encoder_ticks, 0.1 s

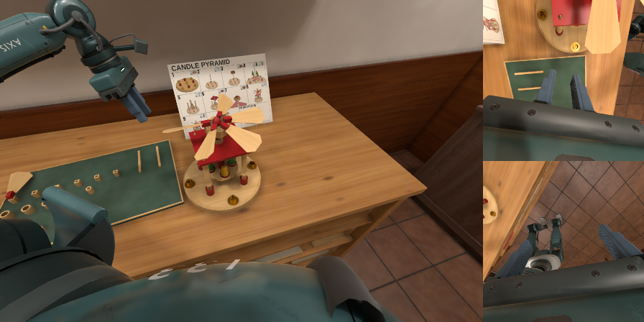R joints -16 142 43 83 -40 107 -152, 387 -286 535, 0 0 -100, 0 -100 0, 110. L joints 123 85 -110 100 -74 91 -47, 408 433 278, 13 -24 -96, -88 -47 -1, 26. Torso joints 444. Base. Head 23 46. Camera 104 31 553, 64 27 -72, 39 -92 0
1869,3665,2536,2989,1590,3270,324,110,3444,3017,791,3182,1206,3078,1518,26,444,0,0,2048,2308,2570

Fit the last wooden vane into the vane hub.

1869,3665,2536,2988,1589,3270,323,110,3436,3108,814,3159,1152,3092,1560,26,444,0,0,2048,2306,2569
